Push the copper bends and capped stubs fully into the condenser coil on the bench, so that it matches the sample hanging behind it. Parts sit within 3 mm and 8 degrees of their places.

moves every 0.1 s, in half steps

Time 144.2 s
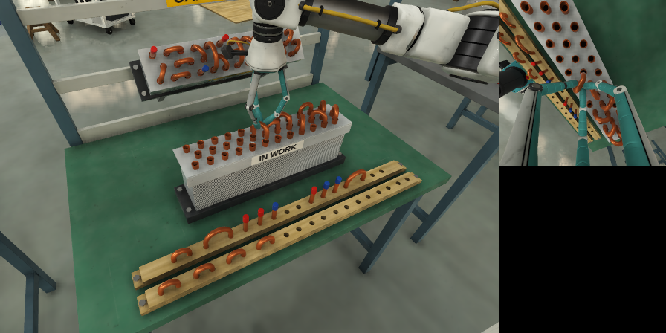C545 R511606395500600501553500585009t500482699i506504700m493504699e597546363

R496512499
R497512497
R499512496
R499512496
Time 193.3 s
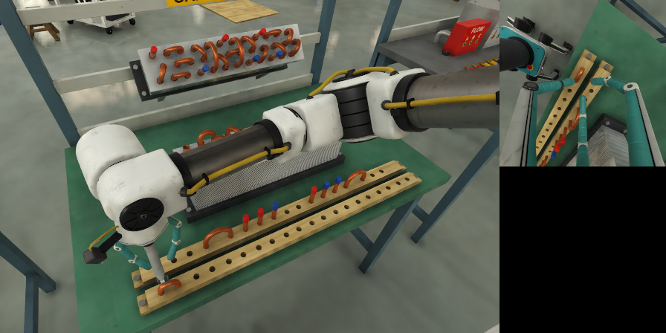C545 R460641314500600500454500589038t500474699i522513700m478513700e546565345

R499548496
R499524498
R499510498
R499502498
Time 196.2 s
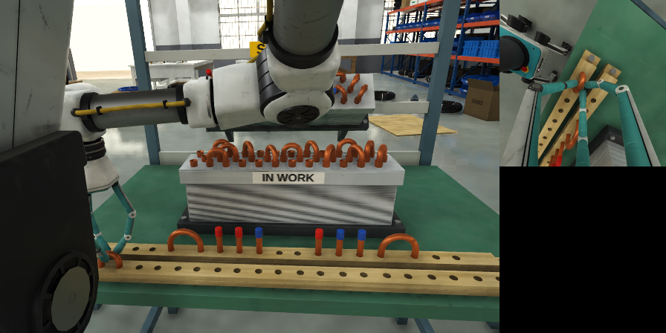C521 R428594384500600500508500600013t500481700i509505700m491505700e516511362

Ri495497500m505497500
Ri495497500m505497500
Rt500504499i497498499m502498499
Ri497498498m502498498
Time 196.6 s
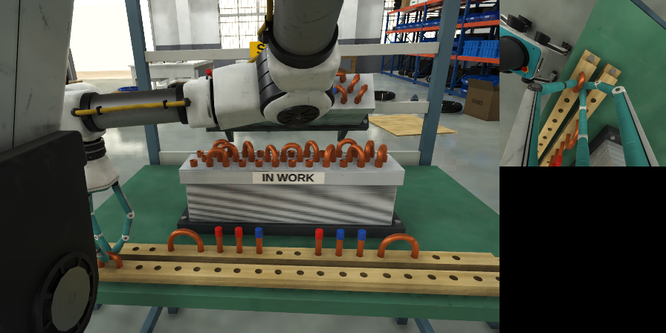C521 R428594384500600500508500600009t500481700i505503701m494503701e516511362

hold
R498498490t500503499i498498498
R498496485m502499499
R498486485
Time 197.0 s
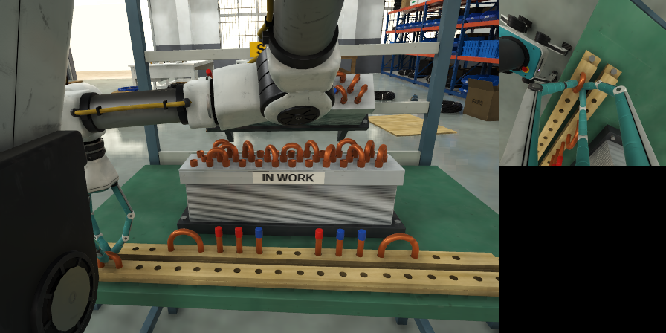C521 R427594383500600500508500600008t500481700i505504699m494504699e516512362

R498470490
R498444496
R500420500e509466524
R502394507
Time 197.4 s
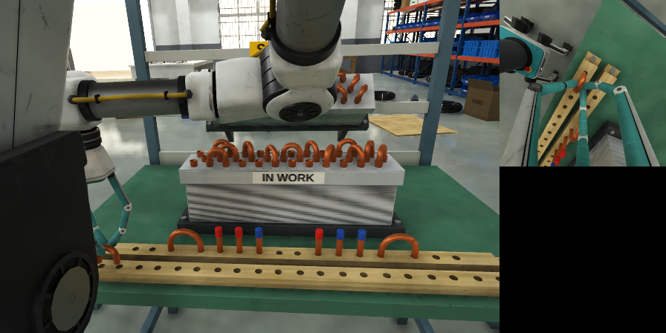C521 R427587382500600500508500600008t500481700i505504699m494504699e517510363

R508378515500496500500
R517380526498484499500
R527390536498470499500
R537402548498458499500
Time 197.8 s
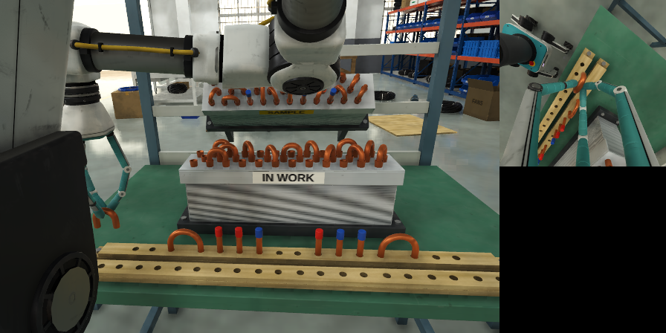C521 R430568386500600500501500600008t500481700i505504699m494504699e520501369

R542408558500452500500
R547412562500450500500
R550414565500452500500
R551420566498452499500e538428520
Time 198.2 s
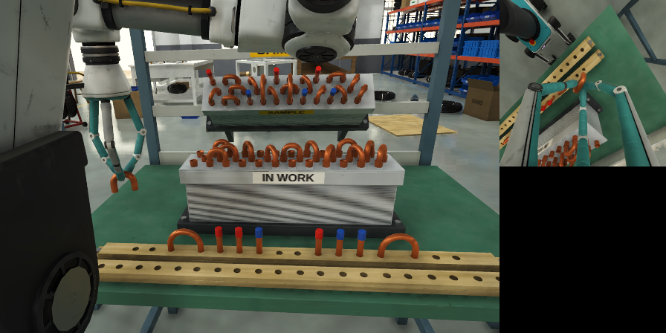C521 R437555395499600500477500597008t500481700i505504699m494504699e526490373

R554426569498452499500
R557436571500450497500
R563448574501450498500
R569462576500450500500
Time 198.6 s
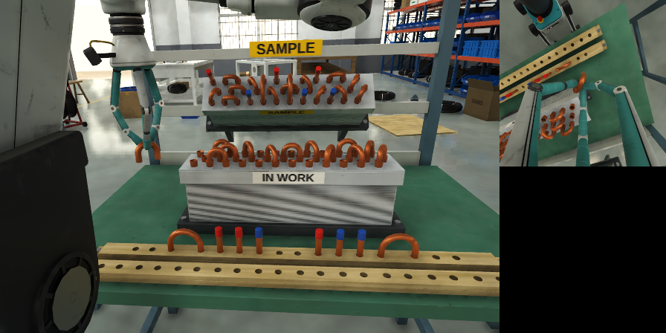C521 R447543408500600500448500586008t500481700i505504699m494504699e532479375

R575474578500452500500
R578484581500452500500
R578496578501452498500
R567516566501460498500
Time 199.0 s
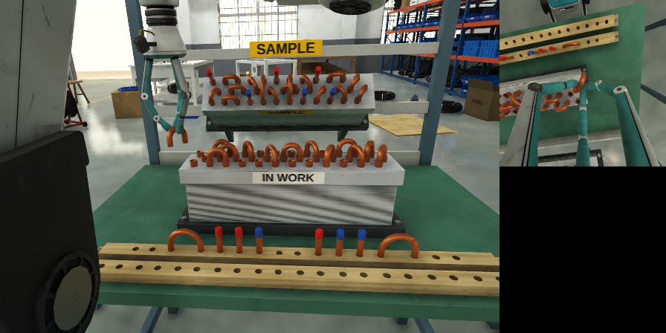C521 R460540421500600499427500568008t500481700i505504699m494504699e539475375

R553536552501468498500
R530544529
R514540515
R503526503
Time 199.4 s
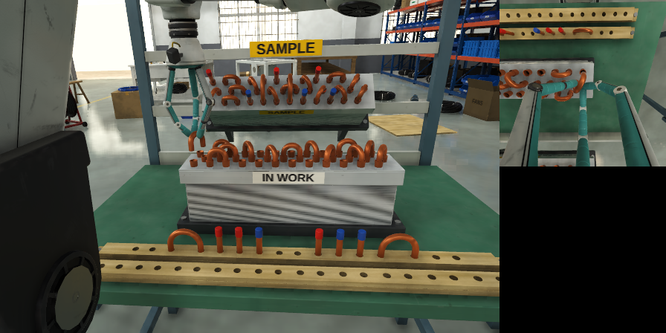C521 R467546428500600499418500558008t500481700i505504699m494504699e540476374

R498514499
R497506497
R498502499502500501500
hold
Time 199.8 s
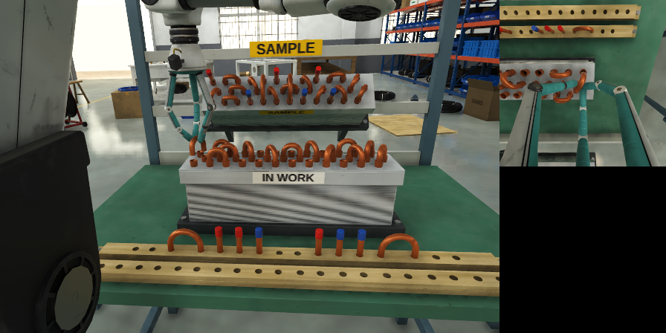C521 R467548429500600500418500557008t500481700i505504699m494504699e540477373

hold
hold
R497496497
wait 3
R498502496
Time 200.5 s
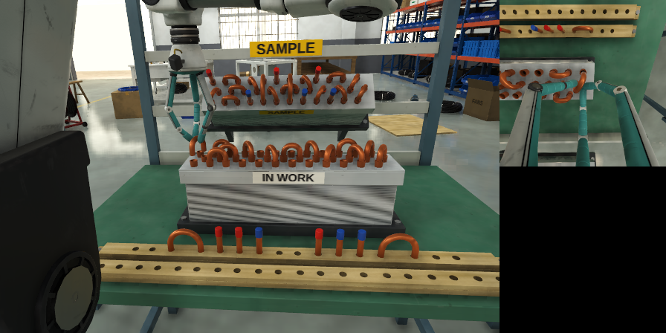C521 R467548429499600500418499557008t500481700i505504699m494504699e541478373

R498508496
R498512496
R498514499
R498514499
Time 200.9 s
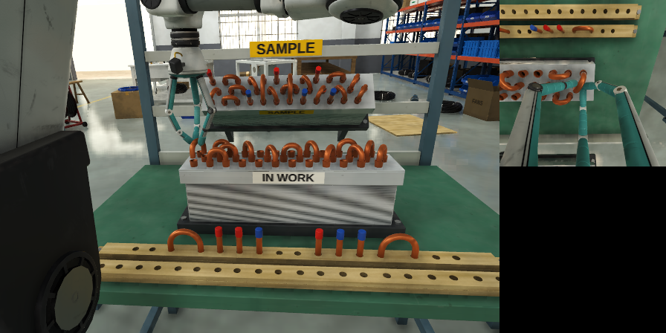C521 R467550428499600500418499557008t500481700i505504699m494504699e541479373

R498514499
R497512497
R497512497
R497510497
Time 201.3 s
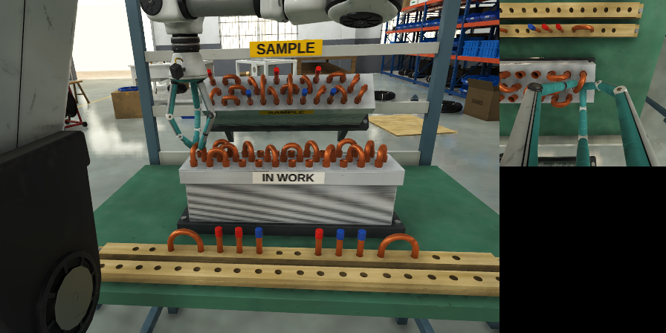C521 R467552428499600500418499557008t500481700i505504699m494504699e541480373

R498508499
hold
hold
hold
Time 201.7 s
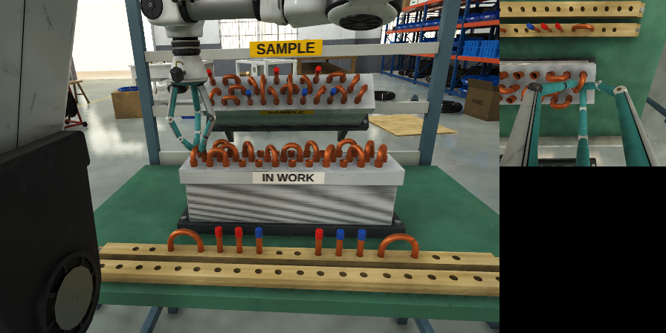C521 R467554429499600500418499557008t500481699i505504699m494504699e541480372

Rt500502499i498499499
Rt500501500i499500500m501500500
Rt500499500i501500500m499500500
Ri501500500m499501500
Rt500498500i502501500m498501500
Rt500497500i503501500m497501500
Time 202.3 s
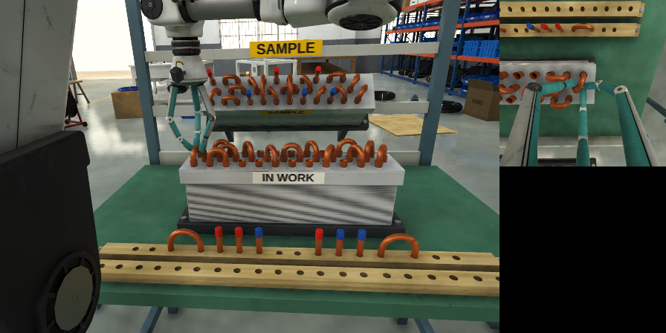C521 R467554429499600500418499557011t500480700i506505700m493505700e541480372

Rt500495500i506503500m494503500
Rt500497500i509505500m491505500
Rt500501500m493504500
Rt500503500
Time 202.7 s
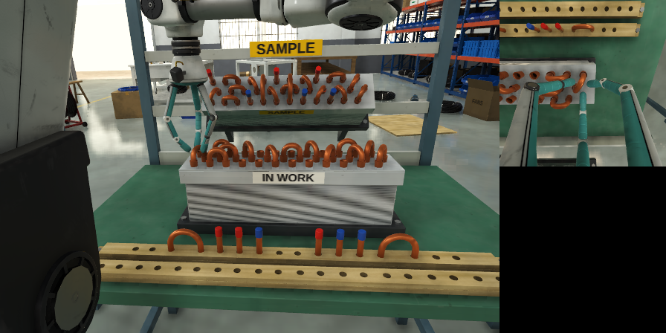C521 R467554429499600500418499557027t500476700i515509700m485509700e541480372

R497496497t500504500
R497484497t500503500
R497472495t500498500i504501500m496501500e503480505
R498458485500506500500t500492500i508504500m492504500
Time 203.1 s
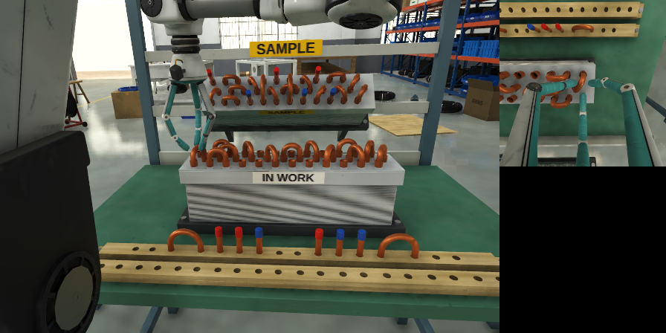C521 R467552428499600500418499557027t500479700i517510700m483510700e541480373

R497454470498514499500t500492500i508504500m492504500
R494464452500528500500t500495500m495503500
R490480438500538500500
R491500428500546500500
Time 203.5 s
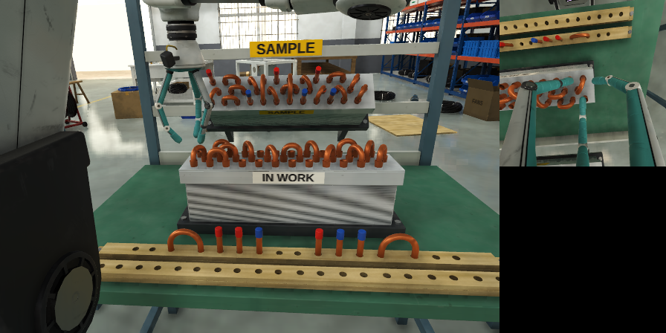C521 R467546422499600500426499567044t500471700i525514700m475514700e544478372

R491510428498548499500
R491520431498550499500
R490526435498550499500
R492534442500550500500
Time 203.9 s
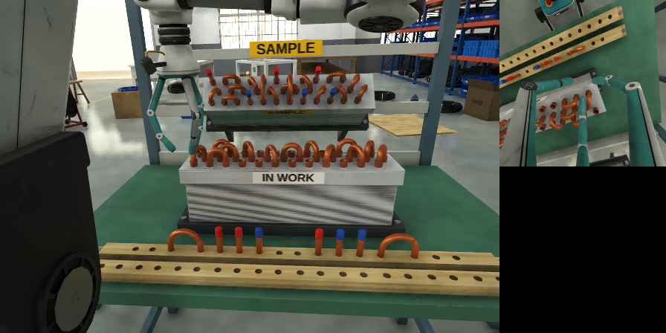C521 R465549411500600500447500585044t500471700i525514700m475514700e547482370

R492542448500550500500
R493552454500550500500
R491560458500548500500
R493566462500548500500
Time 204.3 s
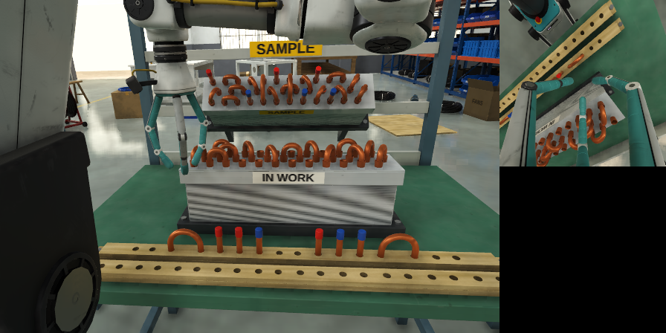C521 R465557403500600500473500596044t500471700i525514700m475514700e548489366

R496568468500548500500
R497572473500550500500e503546476
R497576476500546500500e501544474
R496584480500532500500
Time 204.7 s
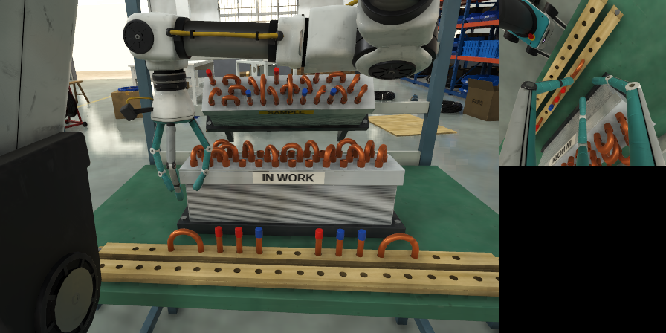C521 R464569399500600500501500600044t500471700i525514700m475514700e548497362

R498588485
R497578492
R497558495
R497532497
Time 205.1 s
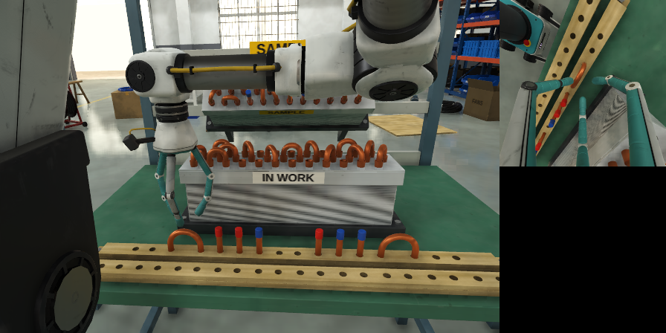C521 R464582397500600500508500600044t500471700i525514700m475514700e547504359

R497516497
hold
hold
hold
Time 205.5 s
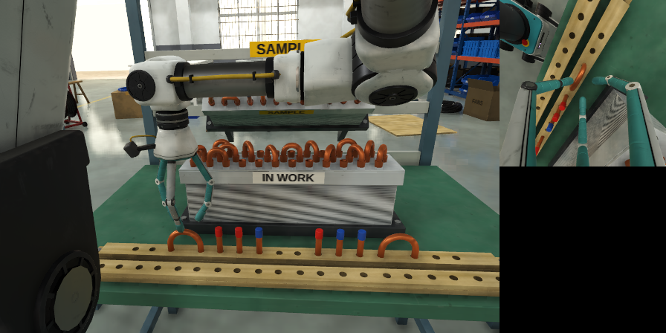C521 R464585397500600500508500600044t500471700i525514700m475514700e547505358

hold
hold
R498498499500502500500
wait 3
R498508499
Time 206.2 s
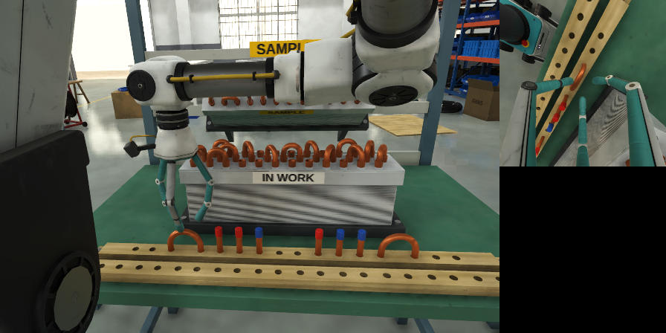C521 R464585397500600500509500600044t500471700i525514700m475514700e547505358

R498516499
R498522499
R498520499
R497514497
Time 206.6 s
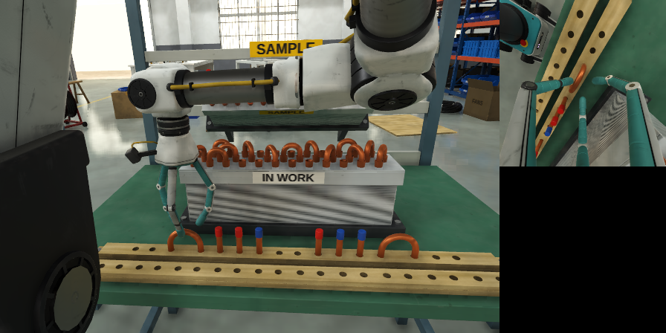C521 R464588397500600500509500600044t500471700i525514700m475514700e546506358

hold
R498502499
hold
Rt500506500i495497500m505497500
hold
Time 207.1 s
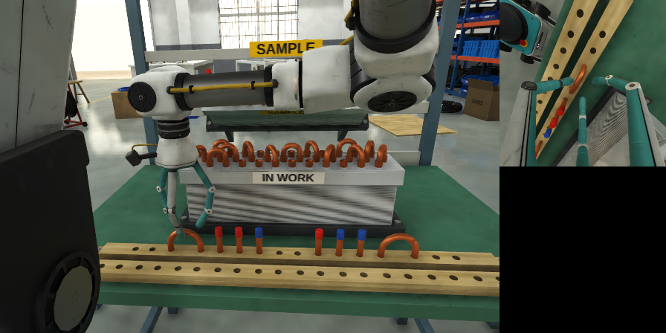C521 R464589397500600500509500600042t500473700i524514700m476514700e546507357

Rt500506500i495497500m505497500
Rt500506500i495497500m505497500
Rt500506500i495497500m505497500
Rt500506500i495497500m505497500
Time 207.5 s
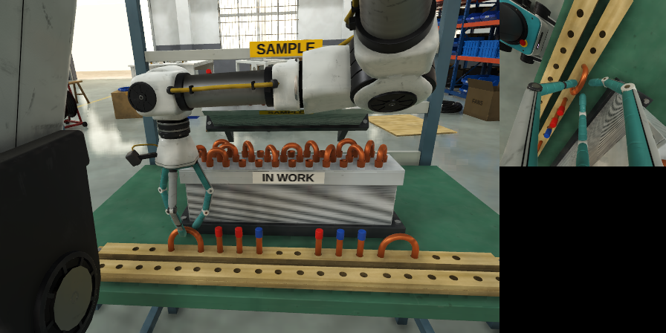C521 R464589397500600500509500600025t500482700i517510700m483509700e546507357

Rt500506500i495497500m505497500
Rt500501500i495497500m505497500
Ri495497500m505497500
Rt500499499i495497500m505497500
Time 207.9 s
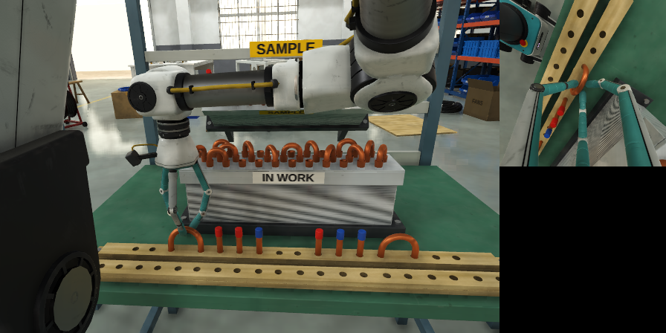C521 R464589397500600500509500600015t500483700i511506700m489506700e546507357

Ri495497500m505497500
Ri495497500m501500500
Rt500505499i498499499m502499499
Ri500499499
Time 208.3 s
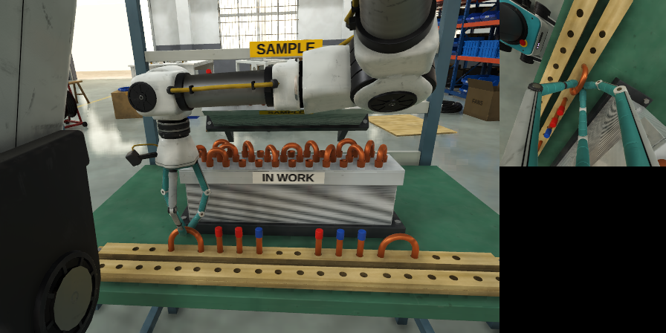C521 R464589397500600500509500600011t500482700i507505700m492505700e546507357

R497498492i500498499m503498499
R496498480i499497499
R496490478
R497478482
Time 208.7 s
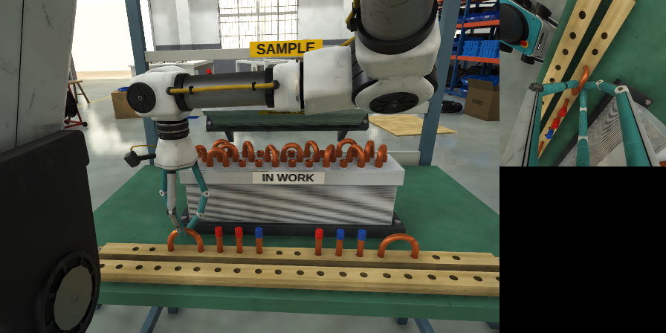C521 R464589395500600500509500600010t500483700i507505700m493505700e546507357

R498454490m500497499e511480509
R498428496e512468516
R498400499e516456522
R502380501e516450524
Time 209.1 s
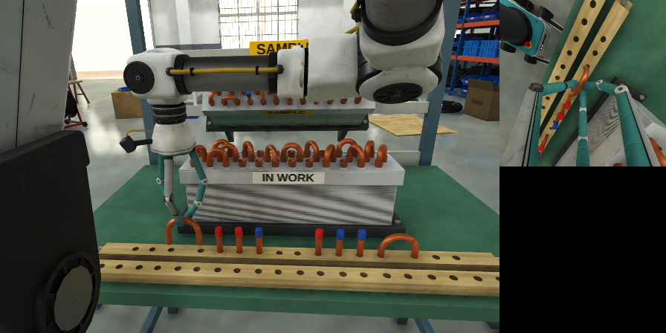C521 R464579394500600500509500600010t500483700i507505699m493505699e548503359

R503376505500496500500e516446524
R508390509498486499500
R511408512498476499500
R514420515498464499500
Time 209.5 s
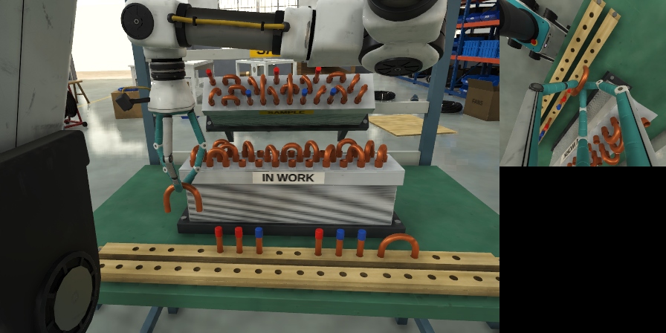C521 R465561396500600500503500600010t500483700i507505699m493505699e550495363

R517426517500456500500
R520430520500450500500
R523432523500450500500
R524436524498450499500
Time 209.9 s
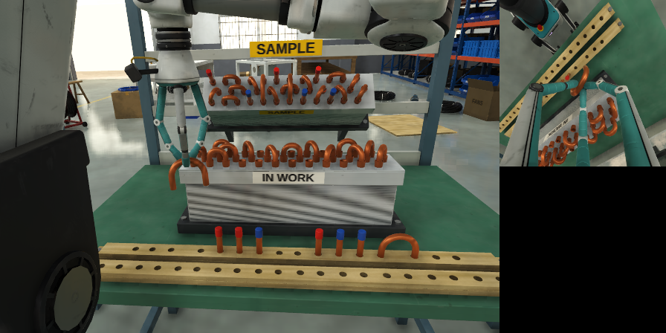C521 R468549399499600500477499597010t500483700i507505699m493505699e553487365

R527440526498450499500
R530446529498450499500
R533452532500450500500
R538458533500450500500
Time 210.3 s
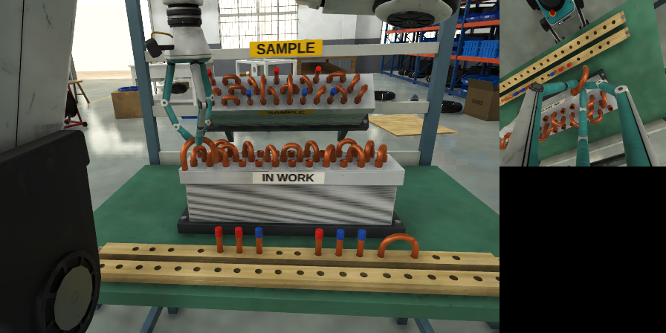C521 R474540404500600500450500587010t500483700i507505699m493505699e556480366

R539464534500450500500
R542472537500450500500
R547478541501450498500
R551486542501450498500
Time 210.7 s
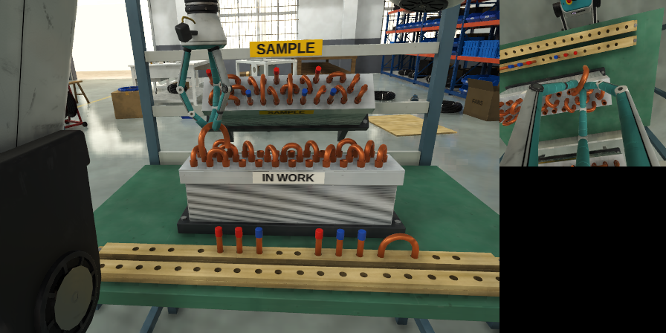C521 R481536410500600500428500569010t500483700i507505699m493505699e560475365

R553490543501450498500
R554494544500450500500
R556494546500450500500e522480490
R556496546500448500500
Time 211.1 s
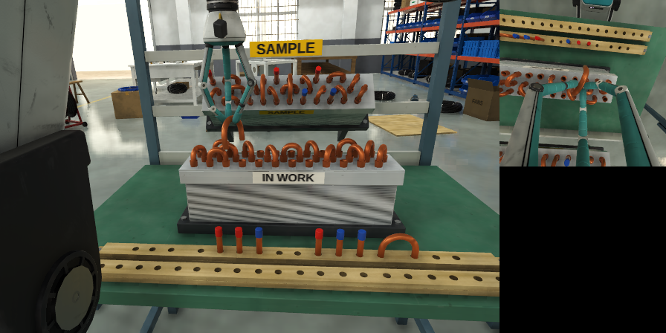C521 R490535418500600499411500546010t500483700i507505699m493505699e563473364

R556496546501448498500
R551500542501450498500
R545510537501456498500
R538528530501464498500
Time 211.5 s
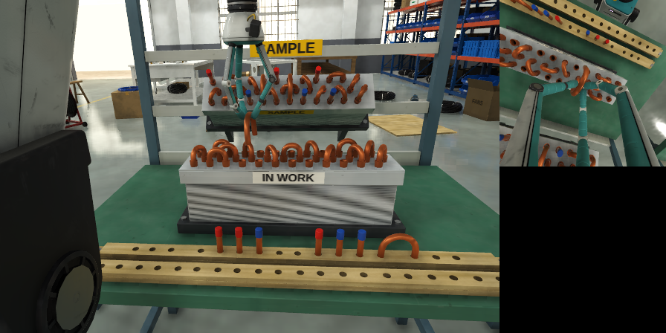C521 R499535426500600500402500519010t500483700i507505699m493505699e565470363

R527538521500476500500
R515542513
R506534505
R500520500
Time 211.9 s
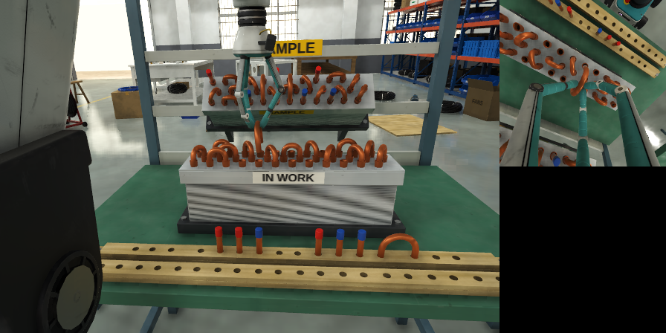C521 R503542429500600499400500509010t500483700i507505699m493505699e565473362

R497510497503500500500
hold
hold
R498498499500500500500
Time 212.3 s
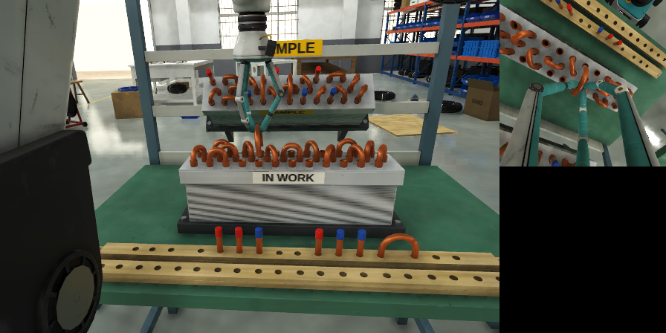C521 R503543429500600500400500508010t500483700i507505699m493505699e565474361

hold
hold
R497496497
hold
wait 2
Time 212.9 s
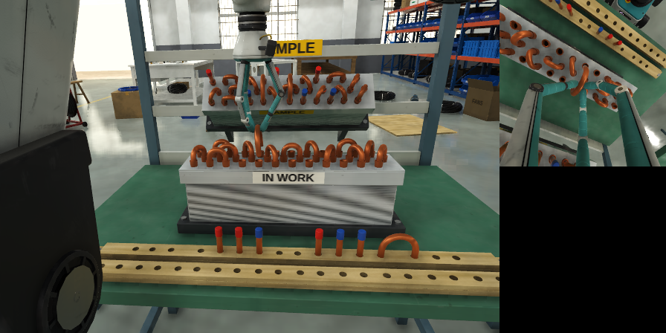C521 R503543429500600500400500508010t500483700i507505699m493505699e565474362

R500502497499498504500
R501506496499498507500
R503512497499498507500
R500512497
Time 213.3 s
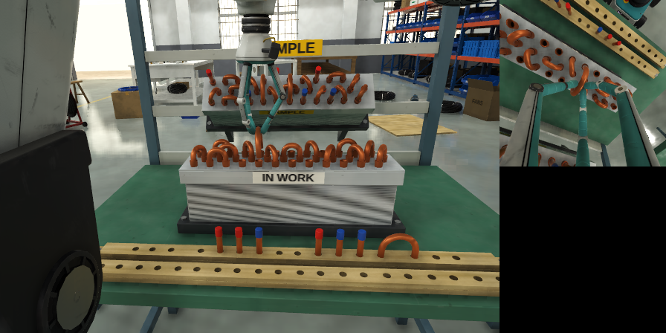C521 R503545428496600499400497507010t500483700i507505699m493505699e567475360

R497512497
R497512497
R497514497
R497512497
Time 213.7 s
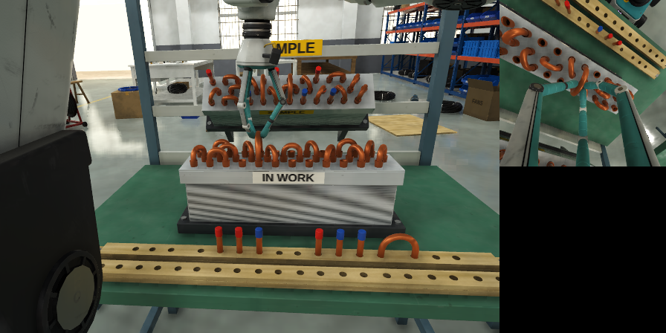C521 R503547428496600499400496507010t500483700i507505699m493505699e567476360

R497510497
R497506497
hold
R498500499
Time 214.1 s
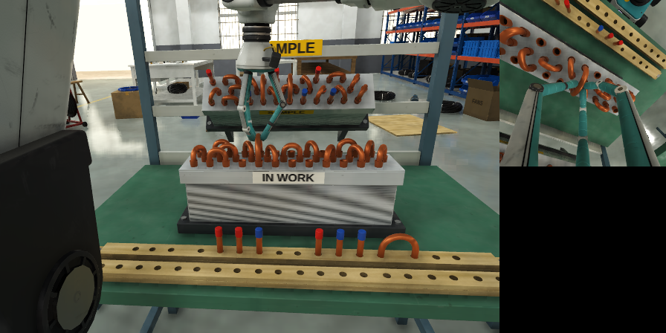C521 R503548428496600499400496507010t500483700i507505699m493505699e566477360

hold
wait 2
Rt500503499i500498500m500498500
Rt500501500i500499500m500499500
Rt500499500i501500500m499500500
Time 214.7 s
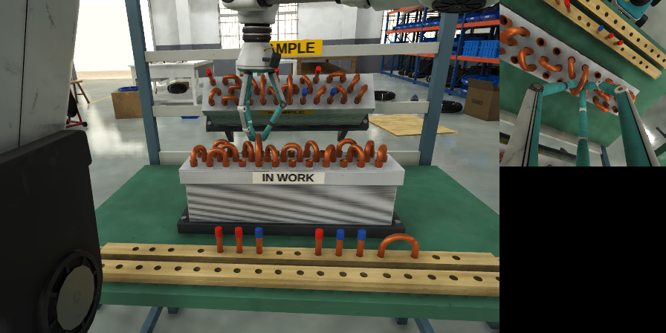C521 R503548429496600499400496507010t500482700i507505699m493505699e566477360

Rt500499500i501501500m499501500
Rt500498500i502501500m498501500
R497498497t500498500i503501500m497501500
Rt500495500i506503500m494503500
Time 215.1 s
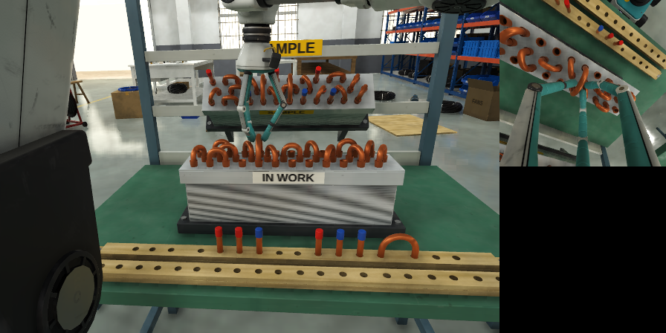C521 R503549428496600499400496507016t500480700i509506699m490506699e566477360

Rt500498500i508504500m493504500
Rt500501499
Rt500503499
R498496499
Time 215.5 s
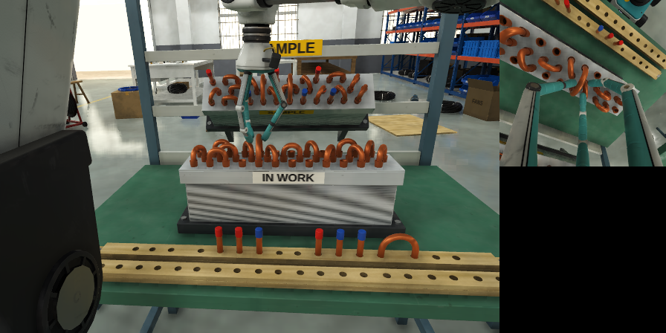C521 R503549428496600499400496507026t500480699i516510699m484510699e566477360

R498484499
R501470496t500497500i504502500m496502500
R514456491500508500500t500491500i508504500m491505500
R530452481500516500500i508504500
